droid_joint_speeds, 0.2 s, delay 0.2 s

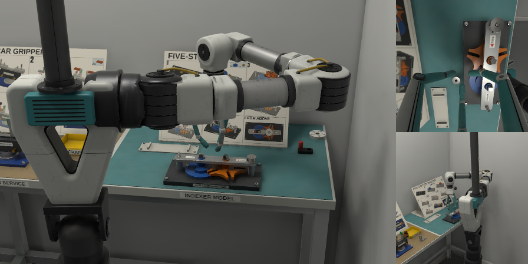R joints 84 82 -78 121 -90 94 80, 378 -333 68, -1 0 -100, -76 65 0, 33, tips 0 -23 199, 20 12 199, -20 12 199. Torso joints 314. Base. Camera -999 -286 766, 90 0 -43, -1 -100 -2

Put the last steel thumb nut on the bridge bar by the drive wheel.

[0.00, -0.04, -0.04, -0.02, -0.02, -0.03, -0.19, 0.81, 0.000, 0.000, 0.000, 0.000, 0.000, 0.000, 0.000, 0.000, 0.000, 0.000, 0.000, 0.000, 0.00]
